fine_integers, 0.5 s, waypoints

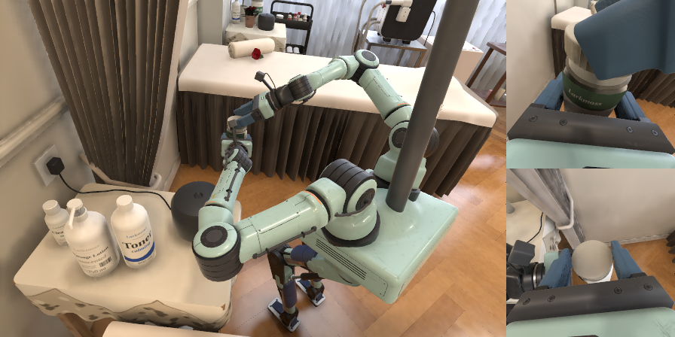R 364 150 164, 56 59 -58, 73 -69 0, 65. L 375 141 75, 76 -59 -28, -62 -79 0, 73. Camera -259 677 648, 54 -54 -65, -65 -75 9
36378,14977,16360,-23016,-9885,-11952,6524,37547,14092,7516,21190,-7308,15910,7338

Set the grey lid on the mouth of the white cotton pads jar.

36424,14965,15213,-23013,-9889,-11955,5520,37545,14094,7530,21188,-7309,15912,6349
